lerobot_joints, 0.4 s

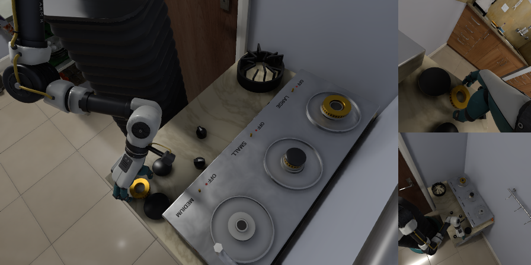R joints -21 36 99 4 -100 126, 203 -524 23, -1 -2 -100, -50 -87 2, 70, tips 15 3 125, 23 88 125, 6 89 125, -10 40 66, -22 39 59. Torso joints 449. Base. Camera 493 -700 683, -20 50 -84, 97 22 -9
{"j1.pos": -20.6, "j2.pos": 36.3, "j3.pos": 98.8, "j4.pos": 3.8, "j5.pos": -99.7, "j6.pos": 126.5, "grip.pos": 73, "thumb_x.pos": 14.9, "thumb_y.pos": 3.5, "thumb_z.pos": 124.5, "index_x.pos": 23.4, "index_y.pos": 88.1, "index_z.pos": 125.3, "middle_x.pos": 6.4, "middle_y.pos": 88.6, "middle_z.pos": 125.3, "ring_x.pos": -9.7, "ring_y.pos": 40.0, "ring_z.pos": 65.8, "little_x.pos": -21.6, "little_y.pos": 39.1, "little_z.pos": 59.1, "t1.pos": 448.8, "forward.pos": 0.0, "left.pos": 0.0, "turn_left.pos": 0.0}

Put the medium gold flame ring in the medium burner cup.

{"j1.pos": -20.1, "j2.pos": 35.1, "j3.pos": 97.1, "j4.pos": 2.4, "j5.pos": -98.3, "j6.pos": 126.0, "grip.pos": 58, "thumb_x.pos": 14.9, "thumb_y.pos": 14.7, "thumb_z.pos": 124.5, "index_x.pos": 23.4, "index_y.pos": 81.5, "index_z.pos": 125.3, "middle_x.pos": 6.4, "middle_y.pos": 82.4, "middle_z.pos": 125.3, "ring_x.pos": -9.8, "ring_y.pos": 41.0, "ring_z.pos": 63.8, "little_x.pos": -20.6, "little_y.pos": 39.1, "little_z.pos": 57.1, "t1.pos": 448.9, "forward.pos": 0.0, "left.pos": 0.0, "turn_left.pos": 0.0}
